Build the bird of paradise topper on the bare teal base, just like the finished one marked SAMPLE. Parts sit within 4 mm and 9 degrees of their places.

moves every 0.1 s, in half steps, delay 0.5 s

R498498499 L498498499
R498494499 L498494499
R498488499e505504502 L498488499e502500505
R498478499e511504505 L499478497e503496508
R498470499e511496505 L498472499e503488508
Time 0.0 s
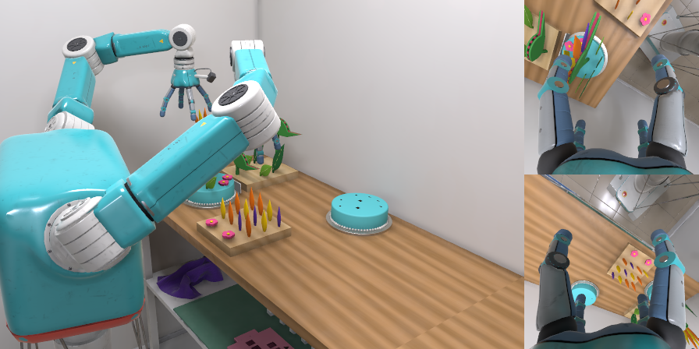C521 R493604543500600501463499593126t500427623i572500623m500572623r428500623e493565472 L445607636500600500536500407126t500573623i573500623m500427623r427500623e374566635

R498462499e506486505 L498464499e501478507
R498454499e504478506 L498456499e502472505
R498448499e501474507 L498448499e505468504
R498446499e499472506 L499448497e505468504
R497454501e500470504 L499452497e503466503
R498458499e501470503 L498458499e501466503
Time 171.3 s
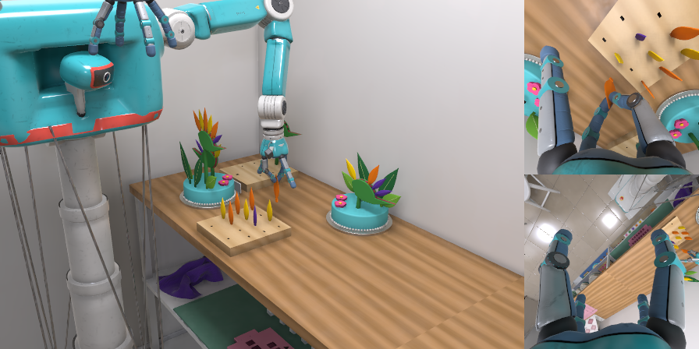C521 R444537491501600500583499555126t500427623i572500623m500572623r428500623e381516474 L513650614505600496417502445000t500504622i586500617m500493623r419500620e510534651

L591454504492500494500
L589454503492500494500
L590456501490500493500
L582464502490500493500
L560490503
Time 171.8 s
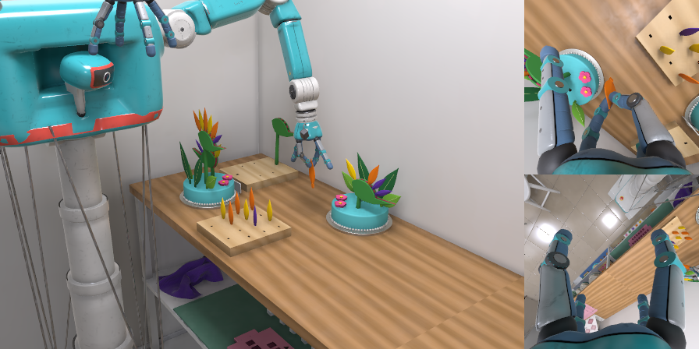C521 R444537491501600500583499555126t500427623i572500623m500572623r428500623e381516474 L538639614511599488417502444000t500504622i586500617m500493623r419500620e509525649

L534516502496500498500
L514518502
hold
hold
hold
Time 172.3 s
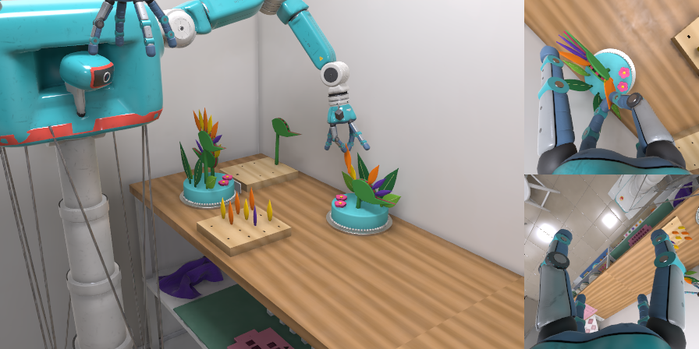C521 R444537491501600500583499555126t500427623i572500623m500572623r428500623e381516474 L563628615517596480417503444000t500504622i586500617m500493623r419500620e509525648

hold
hold
hold
hold
L499500497500502500500
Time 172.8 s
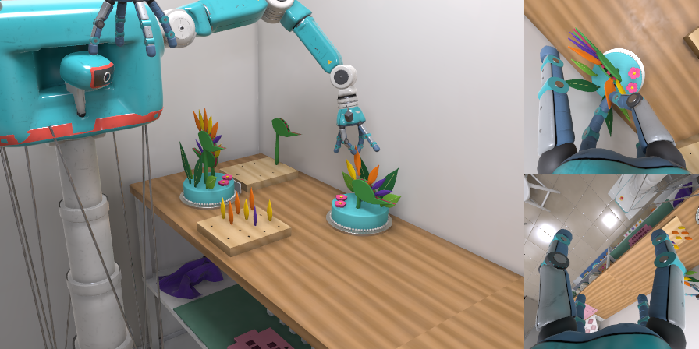C521 R444537491501600500583499555126t500427623i572500623m500572623r428500623e381516474 L568630615518596478417503444000t500504622i586500617m500493623r419500620e511530648

L500504496502504501500
L502508496
L503512499
L501516498
L500518496
L501510498
L500502500
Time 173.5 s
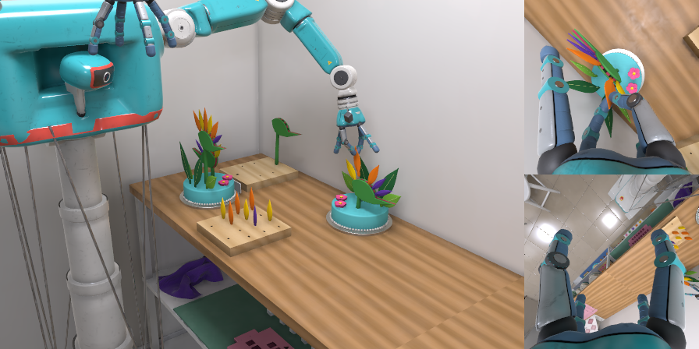C521 R444537491501600500583499555126t500427623i572500623m500572623r428500623e381516474 L568631614517596479417503445000t500504622i586500617m500493623r419500620e511531648

hold
hold
hold
hold
hold
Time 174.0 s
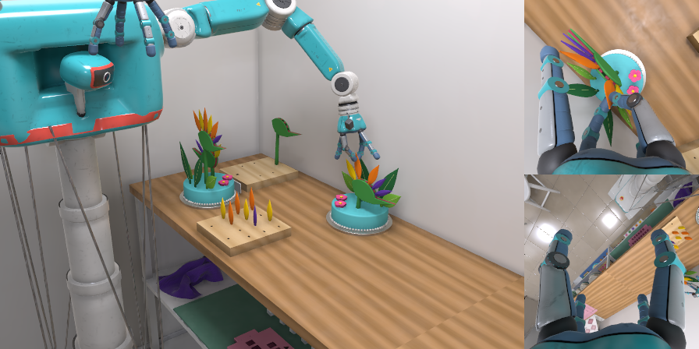C521 R444537491501600500583499555126t500427623i572500623m500572623r428500623e381516474 L569635613517596479416503445000t500504622i586500617m500493623r419500620e512535647

L499498502t500492495m500513492r498500499
L499500502t500499500m500501500r499500500
Lt500501500m500499500
Lt500502500m500497500
Lt500503499m500497499r501500500
L499492502t500509499i503500498m500492499r496500497
L496472505t500511500i505500496m500491500r491500494
L493450510i507500494r489500492
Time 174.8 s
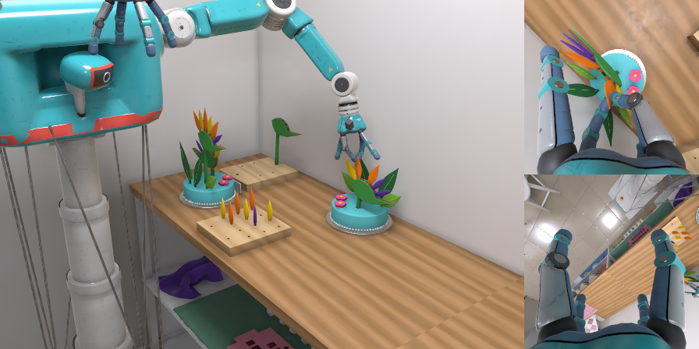C521 R444537491501600500583499555126t500427623i572500623m500572623r428500623e381516474 L569635613517596479416503445000t500505623i586500617m500493623r418500620e512535647

L490430507i506500495r490500493
L484422501r495500496
L449450496503500503500
L414486492508500506500r497500497
L395510490508500506500r497500497
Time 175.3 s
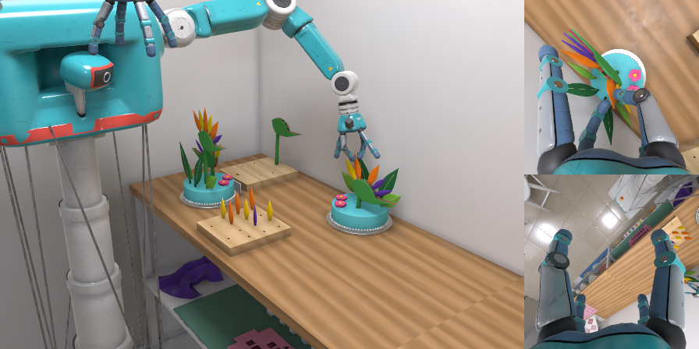C521 R445537491501600500583499555126t500427623i572500623m500572623r428500623e381516474 L569633614517596479416503445015t500514622i587500616m500486622r415500617e511533647

L393520489508500506500r497500497
L394528491507500508500i503500498r497500497
L397534490507500508500e501502498
L399542489508500506500i503500497e506520505
L402550488508500506500i504500496
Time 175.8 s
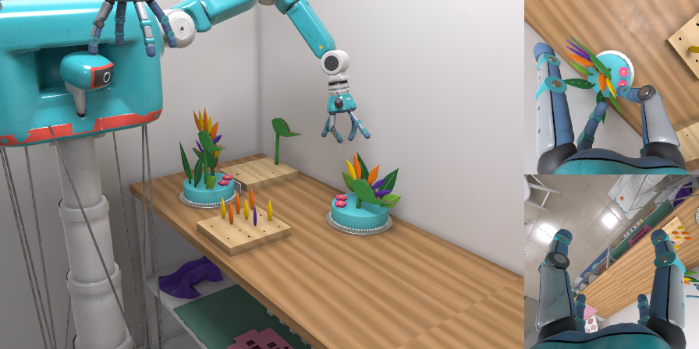C521 R444537491501600500583499555126t500427623i572500623m500572623r428500623e381516474 L558621614515597482416503445023t500518623i590500614m500481623r407500611e506517647

L407558493508498506500i504500496r495500495
L411562492506498505500
L414566492505500504500
L415568490506500505500r497500497
L415570490506500505500r497500497
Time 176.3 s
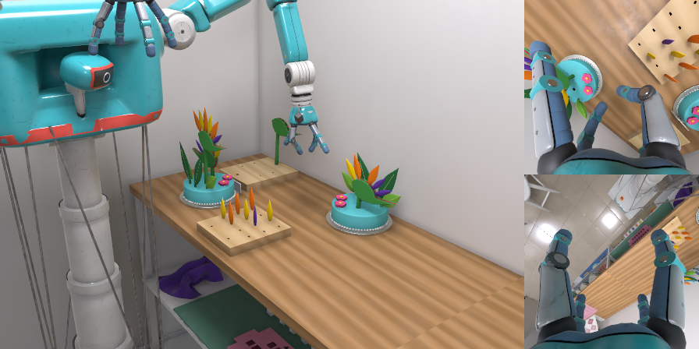C521 R444537491501600500583499555126t500427623i572500623m500572623r428500623e381516474 L529629611509599489416501446023t500518623i592500612m500481623r408500612e506514646

L418568491506500505500
L433556494505500504500
L449540496504500502500
L472520498
L491504500502500501500
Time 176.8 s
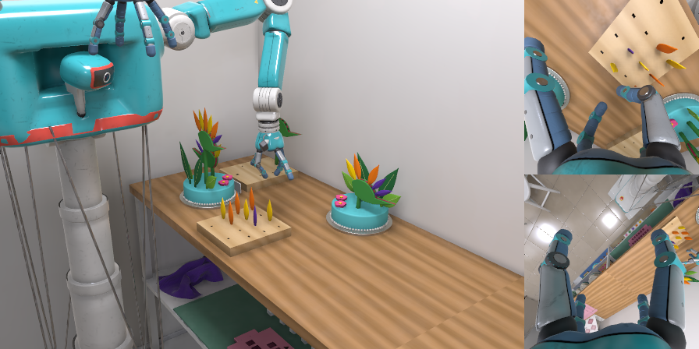C521 R444537491501600500583499555126t500427623i572500623m500572623r428500623e381516474 L504647608503600495416500446023t500518623i596500608m500481623r407500611e509534651

hold
hold
hold
hold
hold
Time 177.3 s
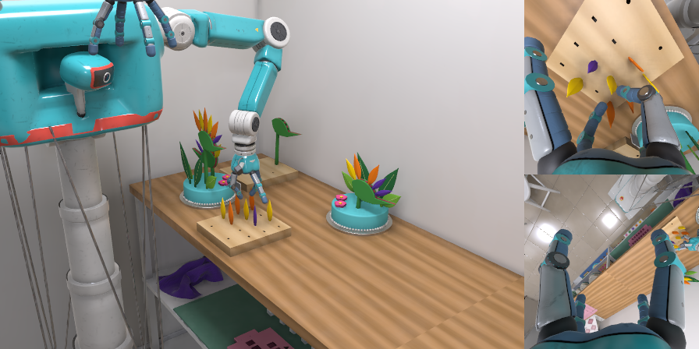C521 R444537491501600500583499555126t500427623i572500623m500572623r428500623e381516474 L489660606501600499416500446024t500518623i596500608m500481623r407500612e507556654

L498514499t500496500m500505500
L497530501
L497532501t500495500m500505500
L499524502499500502500t500495500m500505500
L499512502t500496500m500505500
Lt500495500m500505500
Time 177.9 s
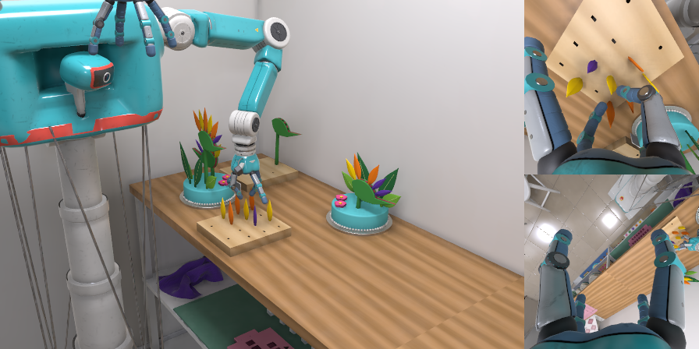C521 R444537491501600500583499555126t500427623i572500623m500572623r428500623e381516474 L489661606500600499416500446023t500518623i596500608m500481623r407500612e507556654

Lt500495500m500506500
Lt500495500m500506500
Lt500495500m500506500
Lt500499499m500503498
Lt500493495i499500501m500512492r498500498
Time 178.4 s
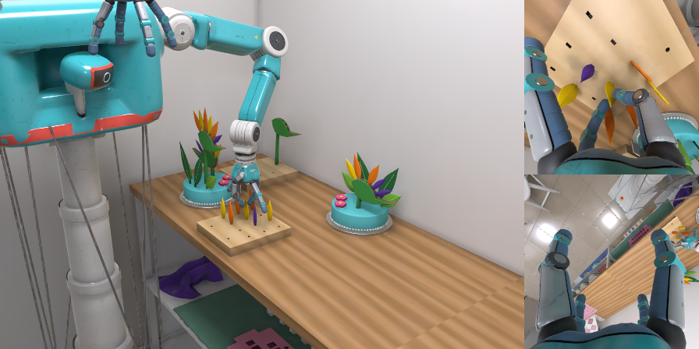C521 R444537491501600500583499555126t500427623i572500623m500572623r428500623e381516474 L489667606500600499416499446009t500511623i596500608m500489623r407500612e506562654

L500496500t500487491i497500503m500520485r501500500
L500484500t500484489i495500504m500524483r503500502
L500470500i495500504m500522484r504500503
L499460502i495500504r503500502
L499456502i495500504
L500470500i494500504r501500500
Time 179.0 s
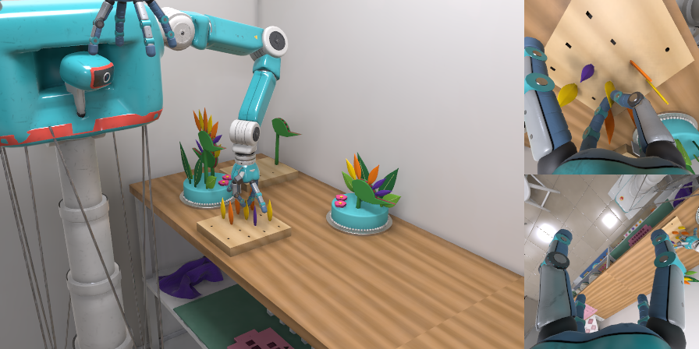C521 R444537491501600500583499555126t500427623i572500623m500572623r428500623e381516474 L489667606500600499416499446000t500507623i596500608m500493623r407500612e506562654

hold
Li494500504
Li494500503
hold
Li494500503
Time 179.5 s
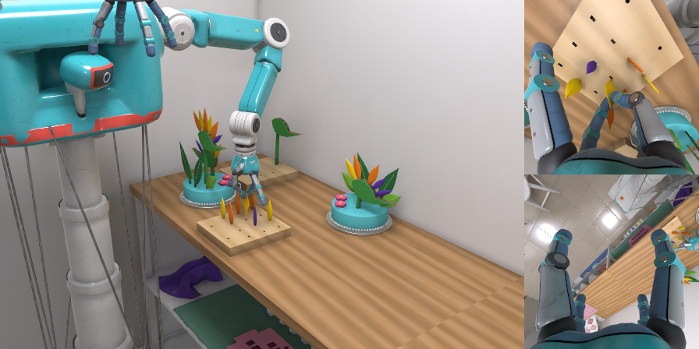C521 R444537491501600500583499555126t500427623i572500623m500572623r428500623e381516474 L489660606500600499416499446000t500506622i589500614m500494623r416500618e507555654

hold
hold
L504472502i497500502
L511448501
L535436501
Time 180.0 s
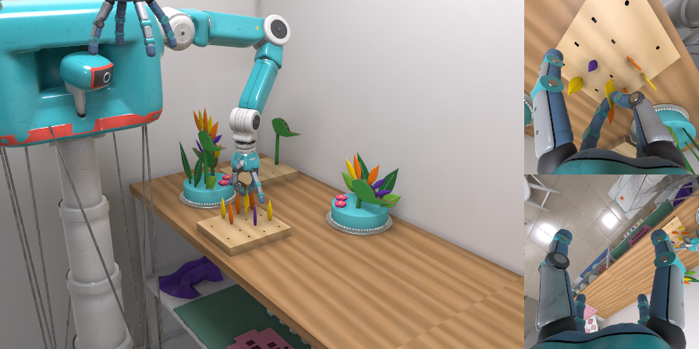C521 R444537491501600500583499555126t500427623i572500623m500572623r428500623e381516474 L489658606499600499416499446000t500506622i581500619m500494623r419500620e508554654

L562436500
L584450499
L595464499502500501500
L599472499
L597474498
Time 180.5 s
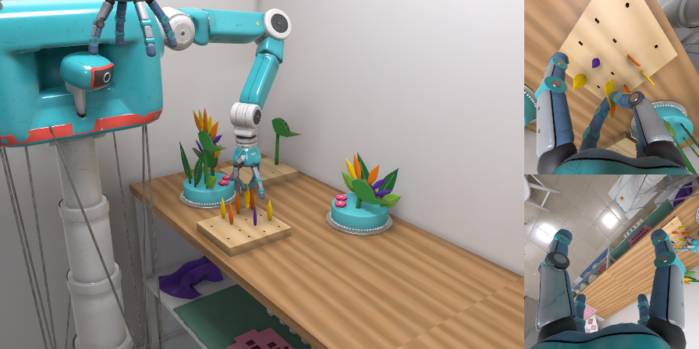C521 R444537491501600500583499555126t500427623i572500623m500572623r428500623e381516474 L490653606499600499416499446000t500506622i576500622m500494623r419500620e509548653

L597474500
L597472500502500501500
L597472500
L597474500
L597474500502500501500
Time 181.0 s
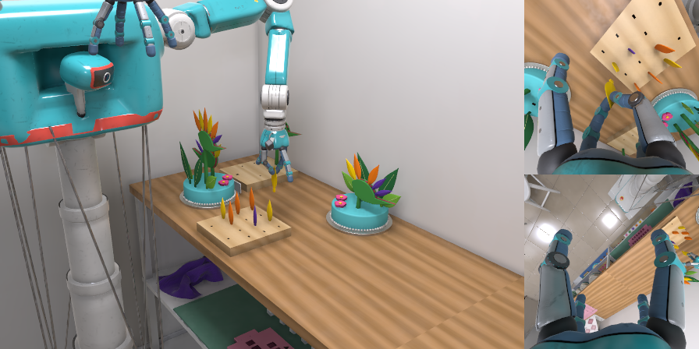C521 R444537491501600500583499555126t500427623i572500623m500572623r428500623e381516474 L512641606500600500416500446000t500506622i575500622m500494623r419500620e510531649

L597474500
L595474499
L597474500
L597474500502500501500
L590480501
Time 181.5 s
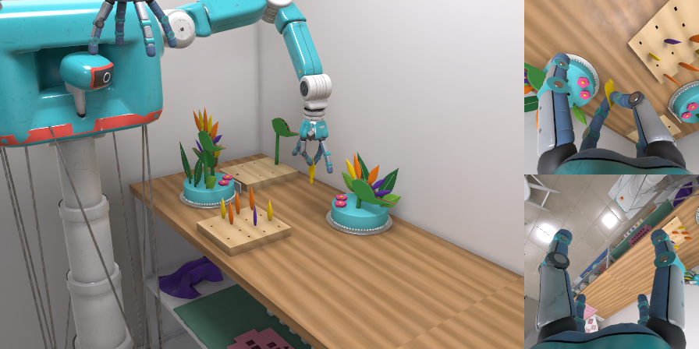C521 R444537491501600500583499555126t500427623i572500623m500572623r428500623e381516474 L539635606500600501416500445000t500506622i575500622m500494623r419500620e511531648

L564502500
L534522502
L512520503
L503506503501500498500
hold
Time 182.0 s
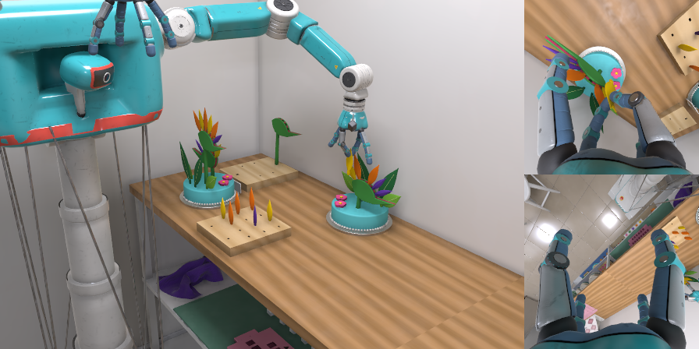C521 R444537491501600500583499555126t500427623i572500623m500572623r428500623e381516474 L566628606499600503416501445000t500506622i575500622m500494623r419500620e515542642

hold
hold
hold
hold
L498498499
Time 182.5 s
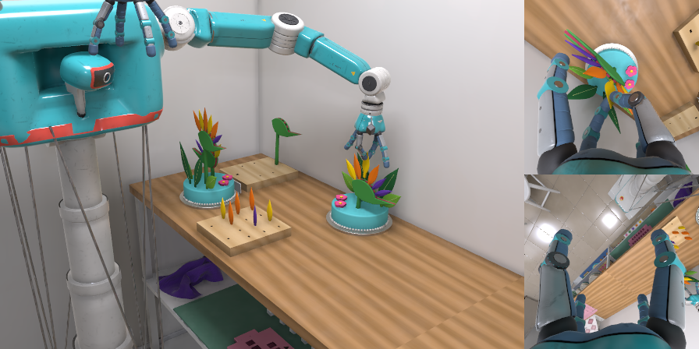C521 R444537491501600500583499555126t500427623i572500623m500572623r428500623e381516474 L576631606499600504416501445000t500506622i575500622m500494623r419500620e517551636

L498502499
L500508500501500498500
L500514504
L498518504
L497518501
L497510501
L499502502
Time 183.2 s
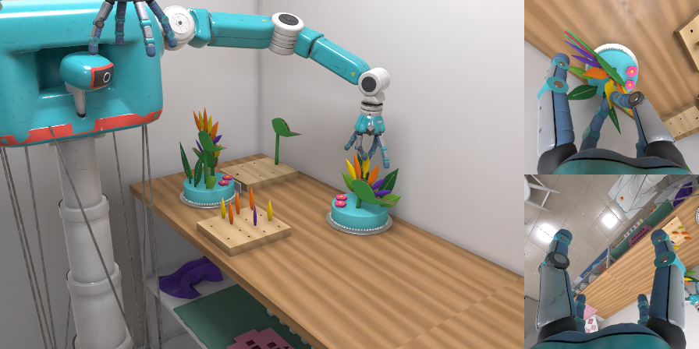C521 R444537491501600500583499555126t500427623i572500623m500572623r428500623e381516474 L576631605499600504416502445000t500506622i575500622m500494623r419500620e517551636

hold
hold
hold
hold
hold
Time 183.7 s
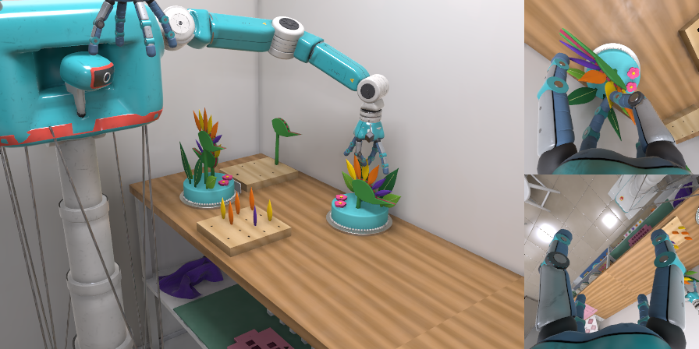C521 R444537491501600500583499555126t500427623i572500623m500572623r428500623e381516474 L575636606500600504416502445000t500506622i575500622m500494623r419500620e517554635

L499498502t500492495m500511493r498500499
Lt500499500m500501500r499500500
L499500502t500502500m500499500
Lt500503500m500498500
L499496502t500504499m500497499r501500500
L500492500t500508500i506500497m500491500r496500497
L498476499t500515500i512500493m500484500r490500493
L498458499t500513501i515500491r489500493
L500442500i513500491m500490500r489500492
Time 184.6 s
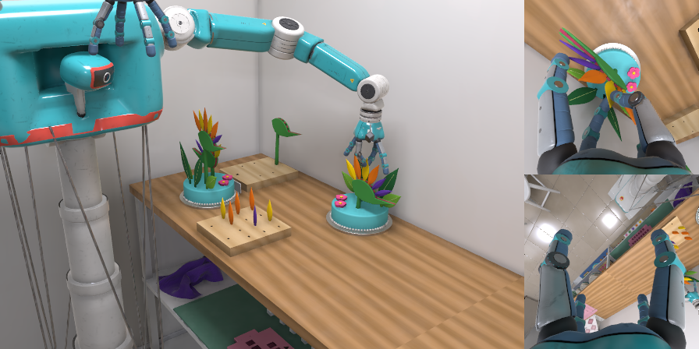C521 R444537491501600500583499555126t500427623i572500623m500572623r428500623e381516474 L576636606500600504416502445001t500507623i575500622m500493624r419500620e517554635

L500434500i510500492r493500494
L500438500i507500495r495500496
L500448500
L500470500
L499488502
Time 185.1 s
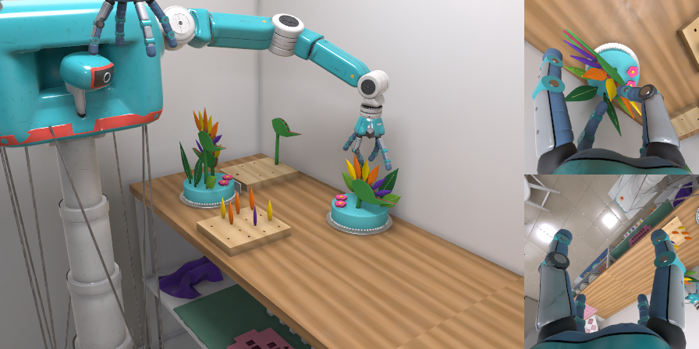C521 R444537491501600500583499555126t500427623i572500623m500572623r428500623e381516474 L576632605500600504416502445027t500521623i585500617m500480623r412500615e517551636

hold
hold
hold
B502500500
B512500500
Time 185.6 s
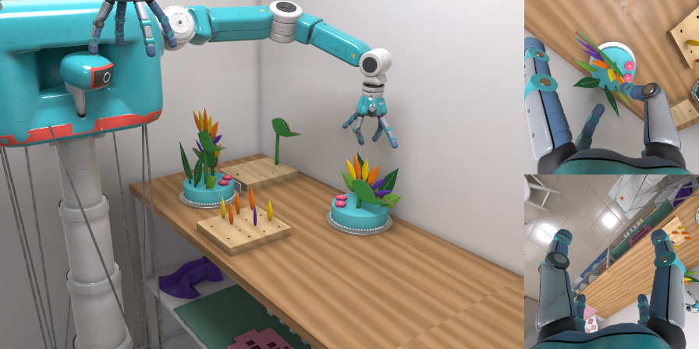C521 R444537491501600500583499555126t500427623i572500623m500572623r428500623e381516474 L576618605500600504416502445035t500524623i596500609m500476623r404500609e517543638

B526500500
B535500500
B533500500
B521500500
hold
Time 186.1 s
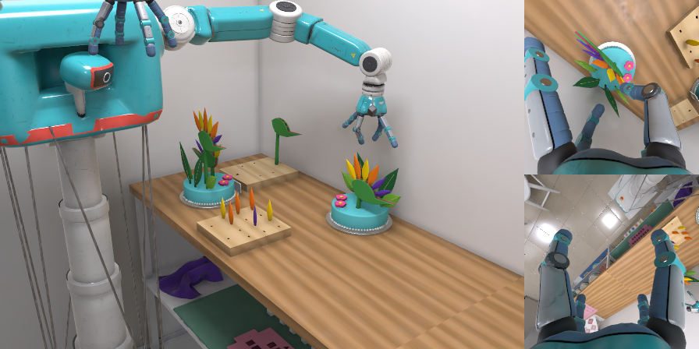C521 R444537491501600500583499555126t500427623i572500623m500572623r428500623e382516473 L576618605500600504416502445035t500524623i596500609m500476623r404500609e517543638

hold
hold
hold
L507504485501500503500
hold
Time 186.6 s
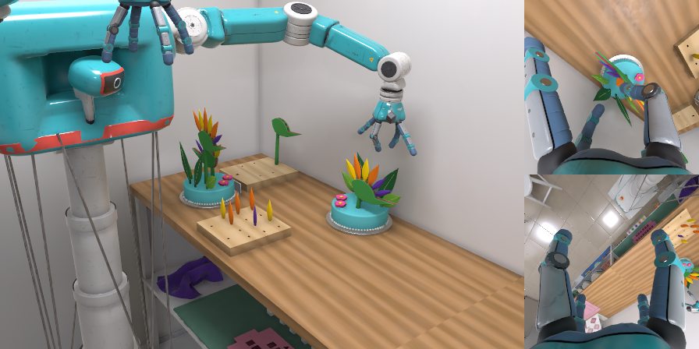C521 R454538476500600501583499555126t500427623i572500623m500572623r428500623e390516462 L585619591499600505416502445035t500524623i596500609m500476623r404500609e525543626

hold
hold
L478488519500486500500
R502500495 L463480529500468500500
L444470547499454497500
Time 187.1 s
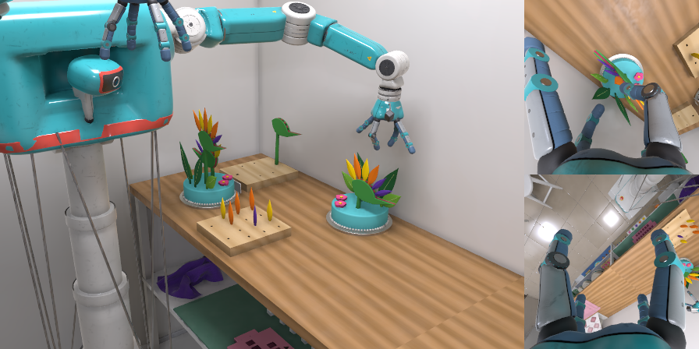C521 R453538477500600500583499555126t500427623i572500623m500572623r428500623e390516461 L584618592499600504416502445035t500524623i596500609m500476623r404500609e525543626

L429464560499446497500
L421460567499442497500
L422462565499440497500
L425464563500440500500
L429468564500440500500e451416491
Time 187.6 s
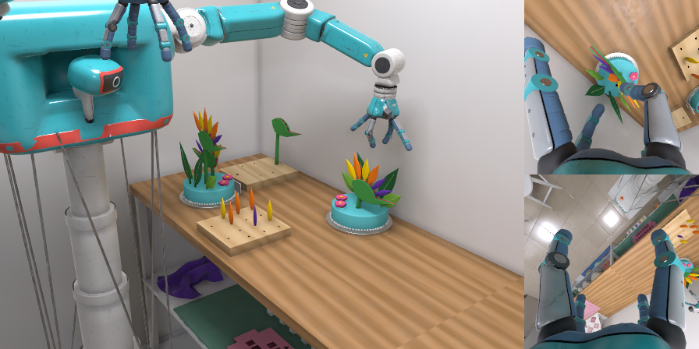C521 R453537478500600500583499555126t500427623i572500623m500572623r428500623e390516461 L580617596499600504423502436035t500524623i596500609m500476623r404500609e523538630

L431472570500440500500
L432476572498440499500
L436480574501440498500
L440484574501442498500
L445492576500442500500
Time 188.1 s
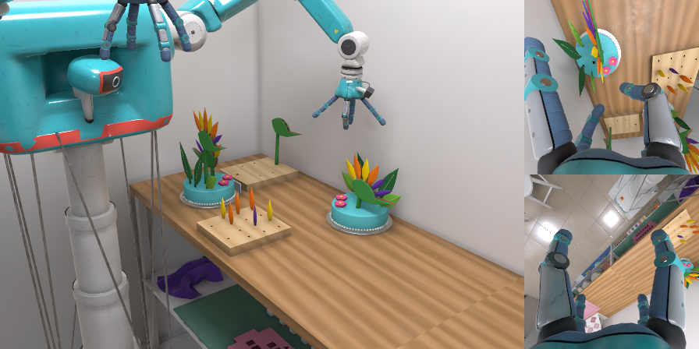C521 R453537478501600500583499555126t500427623i572500623m500572623r428500623e390516461 L559608613500600503467502406035t500524623i596500609m500476623r404500609e511506632

L450496581500440500500
L453502584501440498500
L457506586503440499500
L461512586502440501500
L467518588503440499500
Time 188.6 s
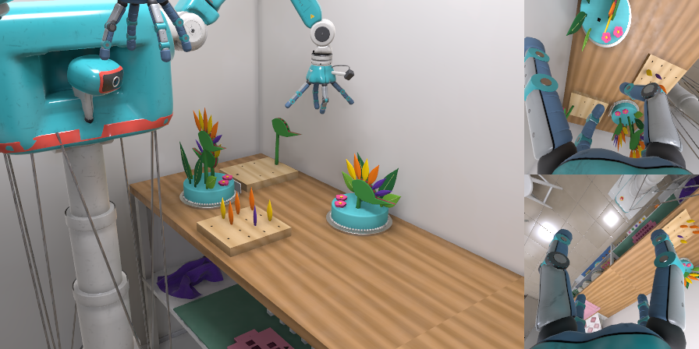C521 R453537478501600500583499555126t500427623i572500623m500572623r428500623e390516461 L541602632500600502524502403035t500524623i596500609m500476623r404500609e498491631

L470524590503440499500
L476528592503442499500
L479532594503442499500
L483538595503442499500
L487542595503442499500
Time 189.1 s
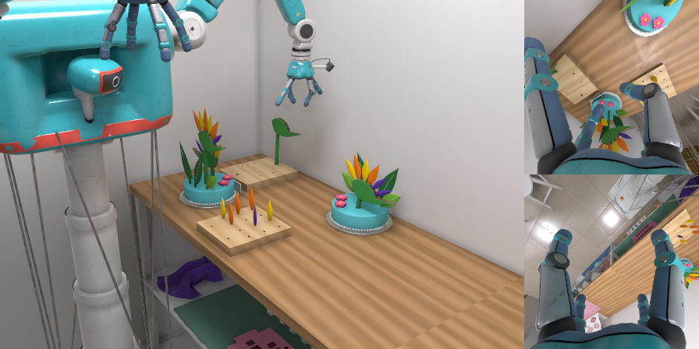C521 R453537478501600500583499555126t500427623i572500623m500572623r428500623e390516461 L529604654500600502573501431035t500524623i596500609m500476623r404500609e494490635

L492544591503444499500e549578513
L493542583502450501500e564590494
L495536573503456499500
L496536571503458499500
L493540578501454498500
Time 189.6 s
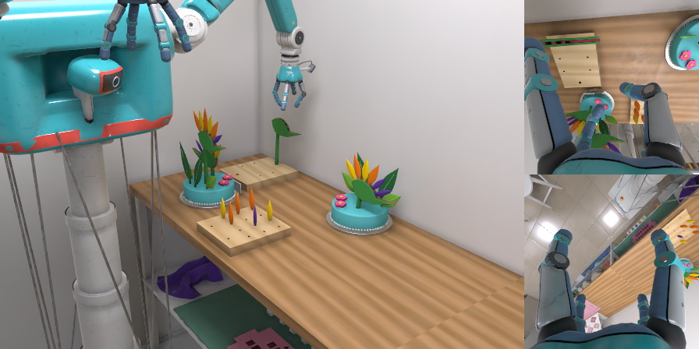C521 R453537478501600500583499555126t500427623i572500623m500572623r428500623e390516461 L522612679499600504598501481035t500524623i596500609m500476623r404500609e498501643

L489544578501452498500e505628522
Re500500500 L489538568501458498500e479594537
L489526552501468498500e471560535
L492510527
hold
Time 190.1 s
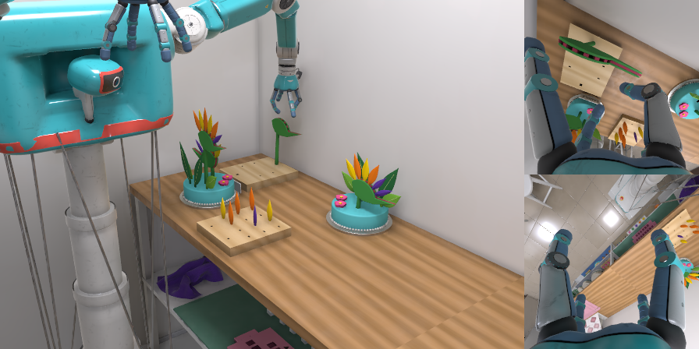C521 R453537478501600500583499555126t500427623i572500623m500572623r428500623e390516461 L521623701497600505596502527035t500524623i596500609m500476623r404500609e513526642

hold
hold
L499498502
L499498502500498500500
hold
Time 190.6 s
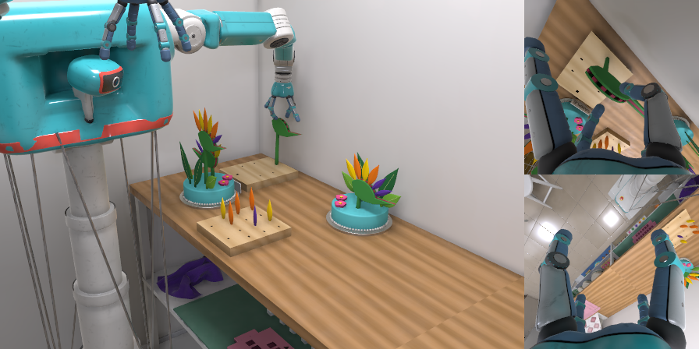C521 R452537478501600500583499555126t500427623i572500623m500572623r428500623e390516461 L519631717497600504583500556035t500524623i596500609m500476623r404500609e510549649

hold
hold
L499500502t500499500
L500512500t500495500m500504500
L502526496502500501500e496506505
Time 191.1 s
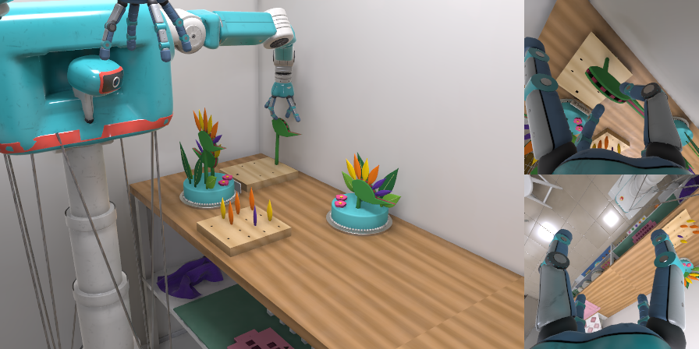C521 R453537478501600500583499555126t500427623i572500623m500572623r428500623e390516461 L519631717497600505583500556035t500524623i596500609m500476623r404500609e511549649

L502528496t500495500m500504500
L501520498t500495500m500504500
L498510499t500495500m500504500
L500502500t500495500m500504500
Lt500495500m500505500
Lt500495500m500505500
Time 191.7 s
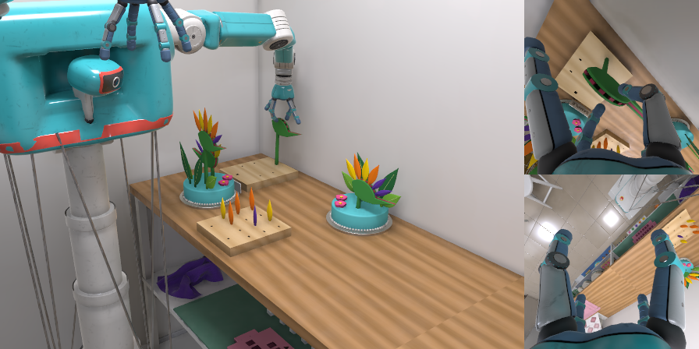C521 R453537478501600500583499555126t500427623i572500623m500572623r428500623e390516461 L519635716497600505583500556029t500521623i596500609m500478623r404500609e510550650

Lt500495500m500505500
Lm500505500
Lt500490494i499500501m500514492r501500501
L498496499t500481486i495500504m500527480r503500503
L499486502t500474479m500535469r506500505
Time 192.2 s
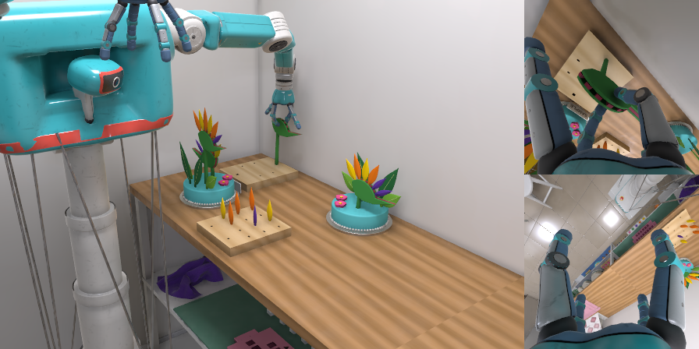C521 R453537478501600500583499555126t500427623i572500623m500572623r428500623e390516461 L520638716496600505583500556017t500513623i596500609m500483623r404500609e510552650

L501470503t500475481i495500504m500534471r506500505e499468502
L500452500i495500504r506500504e501450503
L500438500i495500504m500534472r505500504e502442496
L500430500i494500504r505500504
L501424498500500500500i494500504r506500504
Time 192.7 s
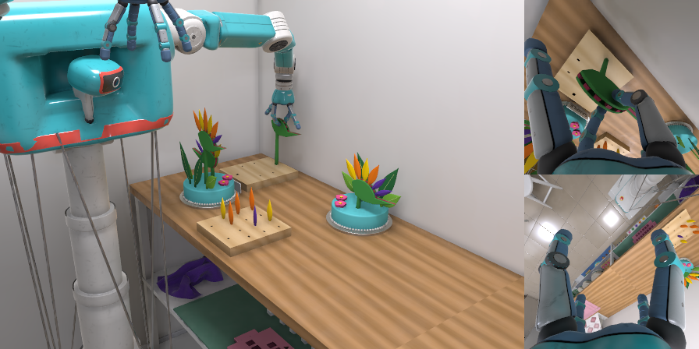C521 R453537478501600500583499555126t500427623i572500623m500572623r428500623e390516461 L519637716496600505583500556009t500509623i593500611m500487622r406500610e510552650

L503420499i495500503r503500502
L501422498i495500503
L501434498r501500501
L500450500
L500472500i497500501r501500500
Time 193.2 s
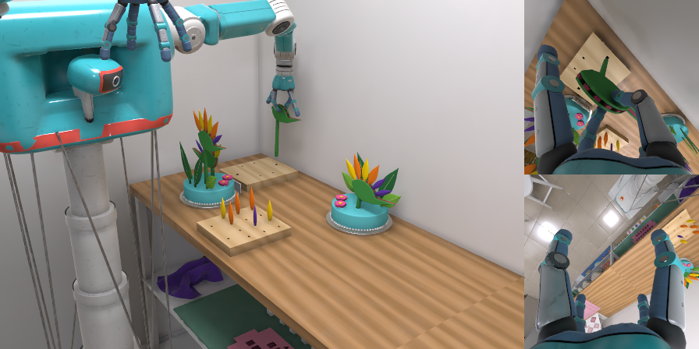C521 R453537478501600500583499555126t500427623i572500623m500572623r428500623e390516461 L520623715497600505583500556008t500509622i586500617m500487622r414500617e510539650

Lr499500499
hold
L499498502i497500501
hold
hold
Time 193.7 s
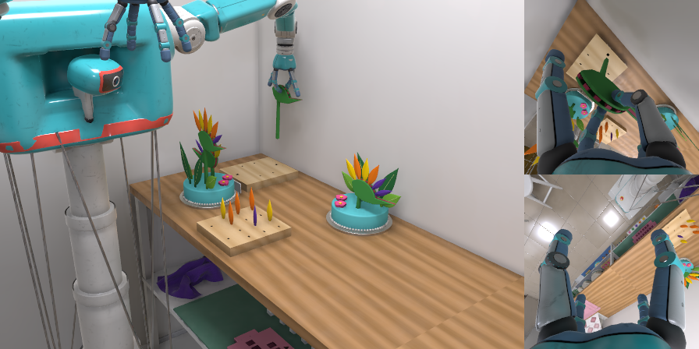C521 R453537478501600500583499555126t500427623i572500623m500572623r428500623e390516461 L520607715497600505583500556008t500509622i581500620m500487622r416500619e511527646

hold
L499498482500514500500
L499500460500532500500
L498502437500548500500
L495504425502556501500
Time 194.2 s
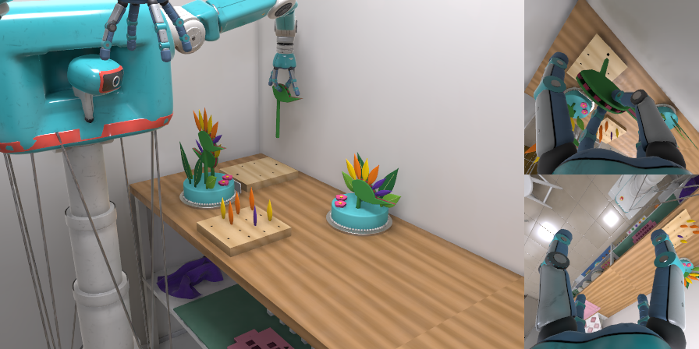C521 R453537478501600500583499555126t500427623i572500623m500572623r428500623e390516461 L520606715497600505583500556008t500509622i576500621m500487622r419500620e511527646

L494504421499560502500
L496504421499560502500
L496504421499560502500
L496504421499562502500
L498504422499562502500
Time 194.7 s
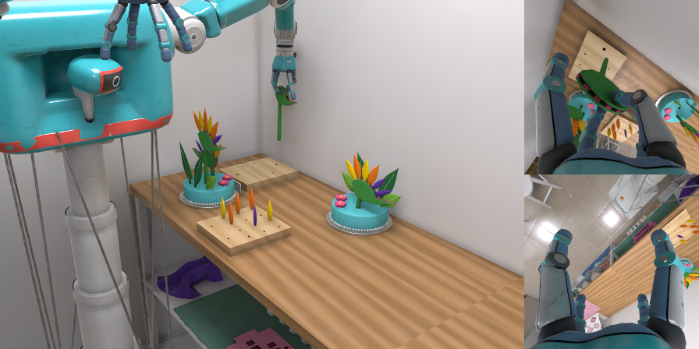C521 R453537478501600500583499555126t500427623i572500623m500572623r428500623e390516461 L520607705498600506595500532008t500509622i576500621m500487622r419500620e511519642

L502506424499560502500
L506506428497560501500
L512506431497560501500
L517506433500560500500
L523506436500560500500
